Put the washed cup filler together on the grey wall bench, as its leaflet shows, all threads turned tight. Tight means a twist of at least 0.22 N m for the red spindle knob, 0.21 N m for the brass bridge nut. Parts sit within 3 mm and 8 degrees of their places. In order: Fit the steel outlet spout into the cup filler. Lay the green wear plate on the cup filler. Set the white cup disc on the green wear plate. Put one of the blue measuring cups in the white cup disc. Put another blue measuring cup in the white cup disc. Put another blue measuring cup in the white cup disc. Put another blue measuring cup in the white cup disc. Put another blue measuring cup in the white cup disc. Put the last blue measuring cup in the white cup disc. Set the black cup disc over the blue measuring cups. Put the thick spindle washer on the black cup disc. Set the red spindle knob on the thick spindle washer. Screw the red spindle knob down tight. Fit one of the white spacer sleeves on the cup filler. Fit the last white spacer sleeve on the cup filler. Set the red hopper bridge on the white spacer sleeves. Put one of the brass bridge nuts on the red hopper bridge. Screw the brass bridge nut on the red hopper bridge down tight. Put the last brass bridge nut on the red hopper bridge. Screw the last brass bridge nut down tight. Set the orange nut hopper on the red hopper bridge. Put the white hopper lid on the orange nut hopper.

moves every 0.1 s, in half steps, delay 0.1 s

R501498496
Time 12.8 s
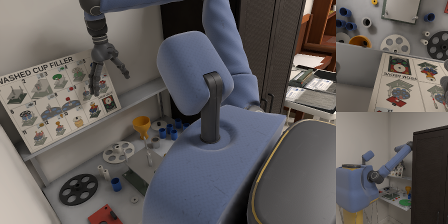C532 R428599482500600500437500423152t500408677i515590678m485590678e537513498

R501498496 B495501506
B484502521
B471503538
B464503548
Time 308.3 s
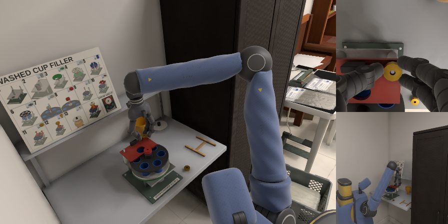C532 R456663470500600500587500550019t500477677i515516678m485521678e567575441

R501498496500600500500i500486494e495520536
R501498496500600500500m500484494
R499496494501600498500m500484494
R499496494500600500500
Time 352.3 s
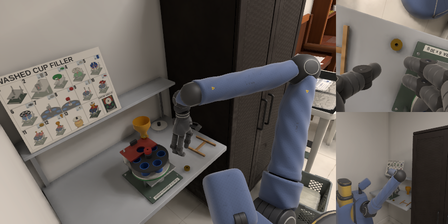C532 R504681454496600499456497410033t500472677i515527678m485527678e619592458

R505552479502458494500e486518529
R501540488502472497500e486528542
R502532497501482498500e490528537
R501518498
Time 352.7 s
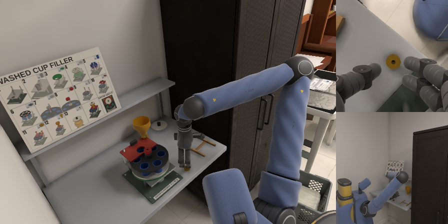C532 R505693450499600500483500401033t500472677i515527678m485527678e616596464

hold
R498496496500500500500
hold
R500500497
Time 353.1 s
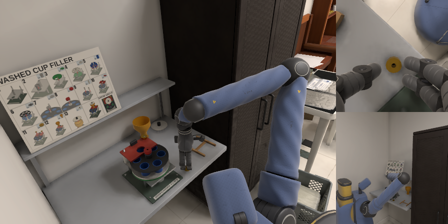C532 R505694450500600500485500401033t500472677i515527678m485527678e616597465

R500510497
R498520496
R498522496
R500520497
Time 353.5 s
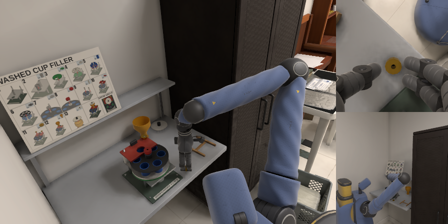C532 R505698450500600500485500401033t500472677i515527678m485527678e614598467

R500516497
R500514497
R500508497
R501502498
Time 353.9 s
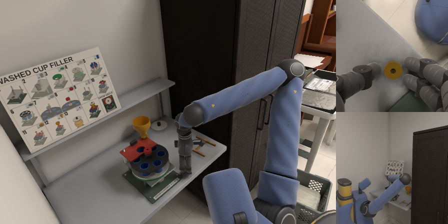C532 R505701450500600500485500401033t500472677i515527678m485527678e614600469

R500500497
hold
hold
Rt500505499i500497500m500496500
Ri500496500
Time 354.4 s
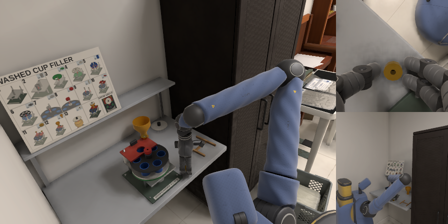C532 R505702450500600500485500401032t500472677i515526678m485527678e614600469

Rt500505500m500496500
Rt500504500i500496500m500496500
Rt500504500i500496500m500496500
Rt500505500i500496500m500499500
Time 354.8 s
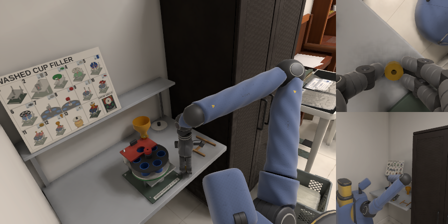C532 R505702450500600500485500401023t500477677i515522678m485523678e614600469

Rt500499500i500496500m500501500
Rt500502499i500499500m500498500
Rt500507497i500496498m500493498
Rt500512496i500493497m500490497
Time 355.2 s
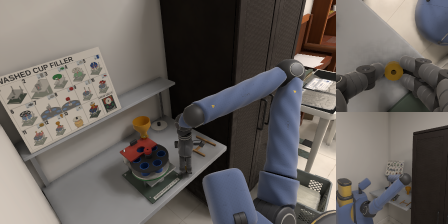C532 R505702450500600500485500401021t500478676i515520678m485522678e614600469

Rt500513496i500492497m500490497
Rt500512496
Rm500490497
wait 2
R500478500500490500500e508492489
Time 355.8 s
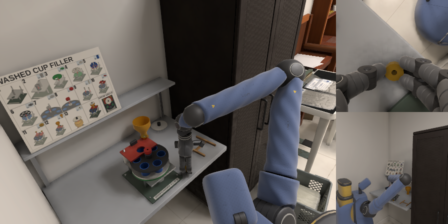C532 R505702450500600500485500401019t500479676i515520677m485522678e614600469

R496456502500480500500e511484478
R491434506498470499500t500507498i500495499m500493498e506480475
R482420514497462500500t500508497i500494498m500491497e497474470
R467406521497458500500t500510496i500493498e483462462
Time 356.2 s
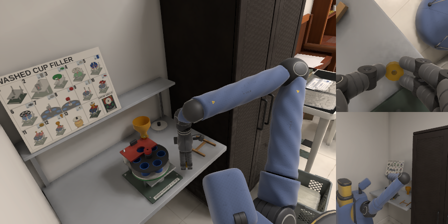C532 R504691452499600499503499400019t500479676i515520678m485522678e615595463

R455398524499460502500t500511496i500492498m500490497e465454454
R439396522500466500500e443448450
R424402518500470500500i500492497e424446448
R406418510500476500500e409448452
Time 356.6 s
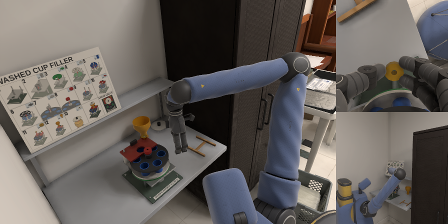C532 R493669457499600496531497405019t500479676i515519678m485522678e603583452

R394432501502484501500e396456455
R386448493503488500500
R381462486503492500500e383472460
R380476481503494502500e391472446
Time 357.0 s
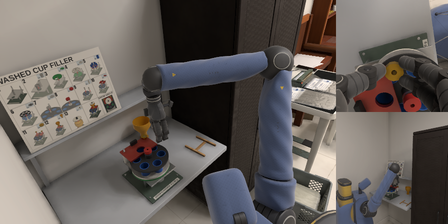C532 R469655457500600496543497410019t500479676i515519677m485522678e577575441

R385484474503496502500e397482451
R397492471504498501500e404496471
R407502474e417506488
R425514477503500502500e436510500
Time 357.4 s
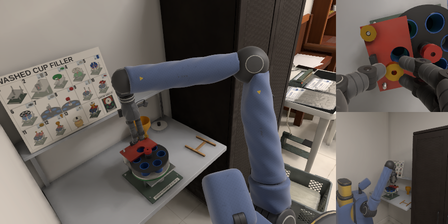C532 R445652452500600498546498411019t500479676i515519677m485522678e555572432

R444520481
R468524486
R488526493502500501500
R498516496t500509497i500494498m500491497
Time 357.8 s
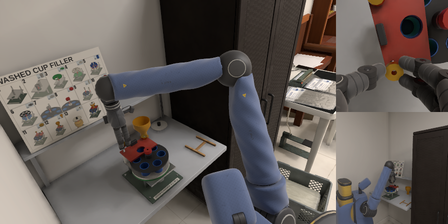C532 R435657449500600500546500411019t500479676i515519677m485522678e548574434

R500504497t500507498i500496499m500492498
hold
hold
hold
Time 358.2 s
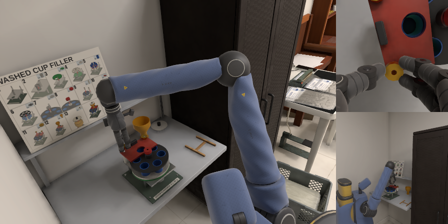C532 R435659450500600500546500411019t500479676i515520678m485522678e548575435

R498500499
R500502500
R500502500
R500504497
